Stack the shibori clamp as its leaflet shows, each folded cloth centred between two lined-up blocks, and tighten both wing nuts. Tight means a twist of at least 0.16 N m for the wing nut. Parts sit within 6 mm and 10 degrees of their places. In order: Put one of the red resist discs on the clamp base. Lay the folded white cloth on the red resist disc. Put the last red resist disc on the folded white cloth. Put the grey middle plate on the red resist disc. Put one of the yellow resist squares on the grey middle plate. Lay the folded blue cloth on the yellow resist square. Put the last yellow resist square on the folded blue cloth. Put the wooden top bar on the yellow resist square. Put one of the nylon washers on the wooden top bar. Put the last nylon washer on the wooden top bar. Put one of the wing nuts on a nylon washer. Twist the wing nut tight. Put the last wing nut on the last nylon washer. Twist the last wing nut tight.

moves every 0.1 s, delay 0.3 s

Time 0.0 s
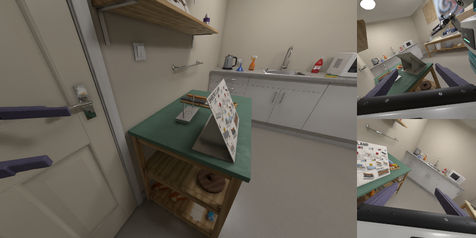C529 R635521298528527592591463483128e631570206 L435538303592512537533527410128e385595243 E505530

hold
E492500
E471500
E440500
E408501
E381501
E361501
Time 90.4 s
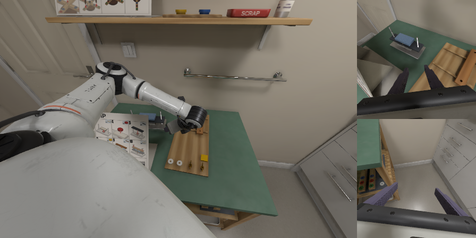C542 R621649231538571560585500447128e538603143 L493616359466575556586500551053e448540343 E542542

L535511480498518499500
L536512481498518499500e522503498
L535513481498519499500e522501497
L535513482498519499500e520504496
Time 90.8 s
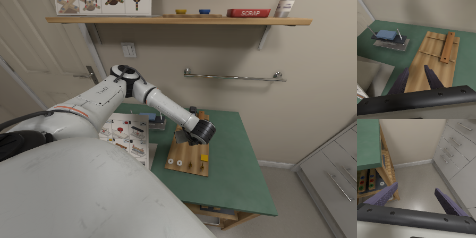C542 R621648231538571560585500447128e538603143 L508621349484577561597500525053e458543342 E542542

L535514482498518500500
L534516484498517500500
L531516486498516500500
L523515490499511499500
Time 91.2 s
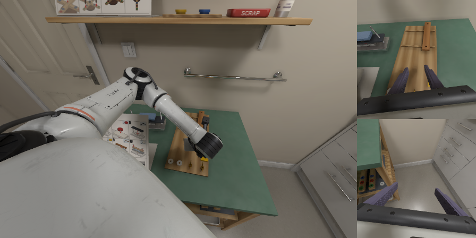C542 R621648231538571560585500447128e538603143 L524627341501579562600501498053e467545341 E542542

L515513494499506499500
L508508497
hold
hold
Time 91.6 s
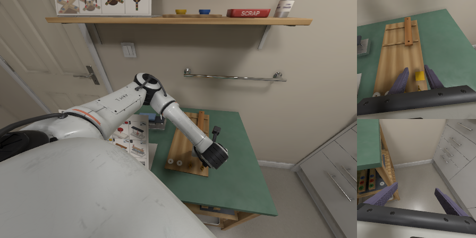C542 R621649231538571560585500447128e538603143 L534634337511580559598500481053e473548339 E542542

hold
hold
L499508501500500500496
L499516501
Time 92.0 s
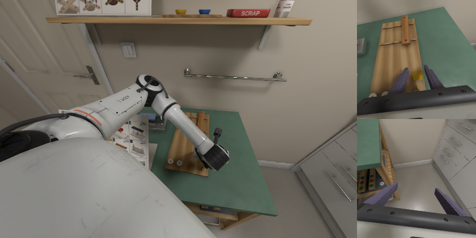C542 R621649231538571560585500447128e538603143 L535634336512580559598500480053e473549339 E542542

L499519500e505508497
L500518499
L500514500
L500509500
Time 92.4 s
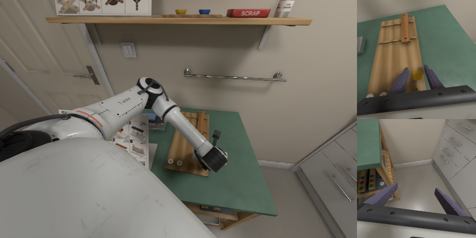C542 R621648231538571560585500447128e538603143 L535640336512580559598500480049e474551338 E542542

L500505500
hold
hold
L500499500500500500476
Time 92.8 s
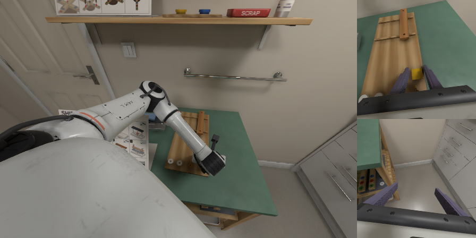C542 R621648231538571560585500447128e538603143 L535644337512580559598500480049e475554337 E542542

hold
hold
hold
hold
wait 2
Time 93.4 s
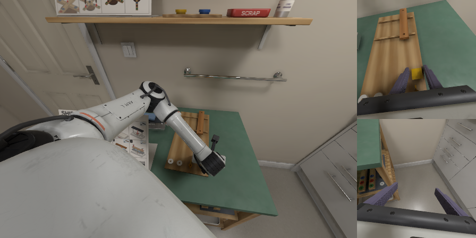C542 R621648231538571560585500447128e538603143 L535644336512580559598500480035e475554337 E542542

hold
L498489504
L495477510500498500500
L489469520500494500500
L482466529500491500500
L477466534500489500500e473476508
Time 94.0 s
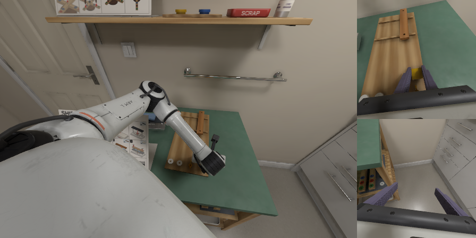C542 R621648231538571560585500447128e538603143 L534640338512580559598500481034e472551339 E542542

L473468536500488501500e472478506
L471471537500488501500e471481504
L469474537501488500500
L465476536501488500500
